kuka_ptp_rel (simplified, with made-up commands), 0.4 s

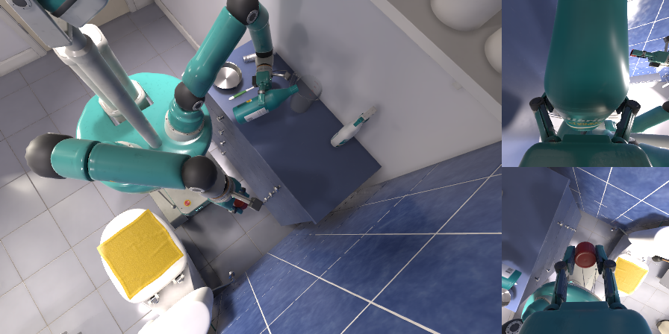R joints -44 30 79 -20 62 -160, 486 95 336, 34 23 -91, 48 -88 -5, 34. L joints 91 17 124 -130 -90 86, 235 415 172, 77 -60 -21, -4 -38 92, 82. Torso joints 534. Camera 541 18 1028, -16 23 -96, 62 78 8

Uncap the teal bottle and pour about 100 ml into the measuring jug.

R: PTP_REL {A1 0.02, A2 -0.05, A3 0.05, A4 0.01, A5 -0.02, A6 -0.02}
R: GRIP(0.0)
L: PTP_REL {A1 1.06, A2 2.00, A3 -6.02, A4 5.65, A5 -0.74, A6 4.06}
L: GRIP(73.0)
